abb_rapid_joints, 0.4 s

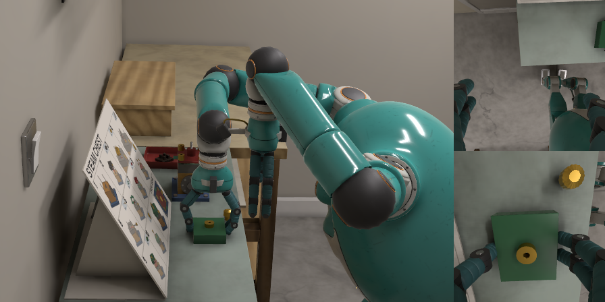R joints 127 32 -77 100 100 -88 -91, 413 72 23, 0 -1 -100, -99 -11 0, 67, tips 0 -45 146, 12 39 147, -12 38 147. L joints 142 106 -67 125 -48 113 -30, 316 310 220, 0 -1 -100, 0 -100 1, 126, tips 0 75 145, 12 -74 147, -12 -74 147. Torso joints 353. Camera 350 1574 792, 2 -93 -36, -100 -4 4
T_ROB_R: MoveAbsJ [127.1,31.7,-77.4,99.6,99.9,-88.4,-90.8], vmax, fine, tool0;
T_ROB_R: g_MoveTo 66.5;
T_ROB_R: Set_thumb [0.0,-45.2,145.7];
T_ROB_R: Set_index [11.5,38.5,146.5];
T_ROB_R: Set_middle [-11.5,38.3,146.6];
T_ROB_L: MoveAbsJ [142.4,106.1,-67.3,125.1,-48.5,113.2,-29.8], vmax, fine, tool0;
T_ROB_L: g_MoveTo 126.1;
T_ROB_L: Set_thumb [0.0,75.1,145.4];
T_ROB_L: Set_index [11.5,-74.0,146.6];
T_ROB_L: Set_middle [-11.5,-74.0,146.6];
Set_torso [352.9];

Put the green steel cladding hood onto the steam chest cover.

T_ROB_R: MoveAbsJ [128.9,34.5,-75.3,100.1,102.8,-90.8,-92.1], vmax, fine, tool0;
T_ROB_R: g_MoveTo 50.9;
T_ROB_R: Set_thumb [0.0,-31.5,143.6];
T_ROB_R: Set_index [11.5,24.9,144.5];
T_ROB_R: Set_middle [-11.5,24.8,144.6];
T_ROB_L: MoveAbsJ [142.4,106.0,-67.3,125.2,-48.5,113.2,-29.7], vmax, fine, tool0;
